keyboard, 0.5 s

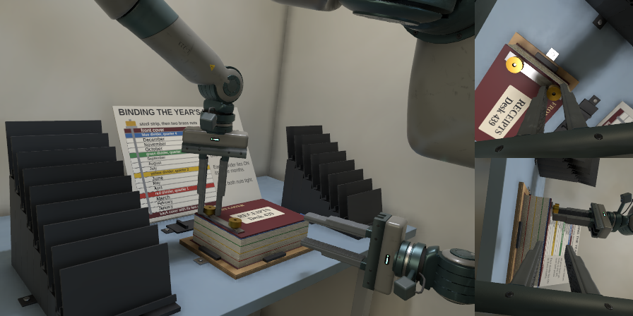R 169 290 736, -83 1 56, -1 -100 1, 40. L -30 290 809, 0 100 1, -100 0 1, 24. Base. Camera 383, 2 21 98, 100 -10 0

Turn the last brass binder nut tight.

L> d1 w1 z21
